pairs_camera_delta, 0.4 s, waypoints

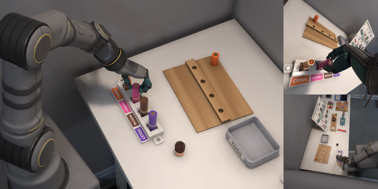R -15 -21 1302, -1 60 80, 98 15 -11, 19, tips 13 22 104, 20 54 105, 6 54 105. Base. Camera 1107, 1 -60 -80

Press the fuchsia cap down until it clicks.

position x=+0 y=-13 z=-18 grip=+2 thumb thumb_x=+0 thumb_y=+3 thumb_z=+0 index index_x=-1 index_y=-2 index_z=+0 middle middle_x=+0 middle_y=-1 middle_z=+0 | base forward=+0 left=+0 turn_left=+0.0
